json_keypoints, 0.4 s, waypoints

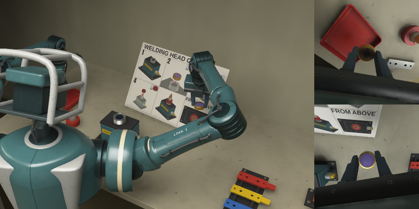R 403 -450 206, 21 -6 -98, -21 -98 1, 37. L 617 139 105, 0 0 -100, -99 -14 0, 37. Base. Camera -704 -343 999, 81 4 -59, 6 -100 2
{"right": {"points": [377.4, -442.9, 322.7, 408.8, -422.0, 205.4, 396.8, -477.3, 205.9]}, "left": {"points": [616.8, 138.4, 224.9, 588.8, 134.6, 104.9, 644.8, 142.5, 104.9]}, "base": [0.0, 0.0, 0.000]}

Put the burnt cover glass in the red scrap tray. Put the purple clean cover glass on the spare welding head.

{"right": {"points": [371.3, -346.9, 321.3, 398.0, -337.0, 204.3, 397.5, -357.0, 204.2]}, "left": {"points": [635.8, 162.5, 213.2, 626.7, 162.0, 93.1, 646.3, 166.3, 93.3]}, "base": [-0.1, 0.0, 0.000]}
